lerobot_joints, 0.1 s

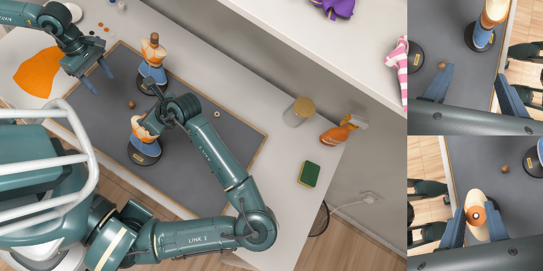R joints 130 49 -101 118 -46 67 -23, 344 -73 295, -1 50 -87, 100 0 -1, 28. L joints 127 51 -100 117 -48 69 -26, 362 91 288, 0 -50 -86, -100 -1 1, 59. Torso joints 326. Base. Camera 56 -276 1074, 40 4 -92, 52 -84 18
{"right_j1.pos": 129.9, "right_j2.pos": 48.7, "right_j3.pos": -100.9, "right_j4.pos": 118.4, "right_j5.pos": -46.2, "right_j6.pos": 67.1, "right_j7.pos": -23.0, "right_grip.pos": 26, "left_j1.pos": 126.9, "left_j2.pos": 51.1, "left_j3.pos": -100.5, "left_j4.pos": 116.5, "left_j5.pos": -48.0, "left_j6.pos": 69.1, "left_j7.pos": -26.1, "left_grip.pos": 54, "t1.pos": 325.7, "forward.pos": 0.0, "left.pos": 0.0, "turn_left.pos": 0.0}

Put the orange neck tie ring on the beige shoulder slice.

{"right_j1.pos": 129.7, "right_j2.pos": 48.8, "right_j3.pos": -101.6, "right_j4.pos": 119.0, "right_j5.pos": -46.7, "right_j6.pos": 66.3, "right_j7.pos": -23.0, "right_grip.pos": 22, "left_j1.pos": 126.9, "left_j2.pos": 51.1, "left_j3.pos": -100.5, "left_j4.pos": 116.6, "left_j5.pos": -48.1, "left_j6.pos": 69.0, "left_j7.pos": -26.1, "left_grip.pos": 54, "t1.pos": 326.2, "forward.pos": 0.0, "left.pos": 0.0, "turn_left.pos": 0.0}
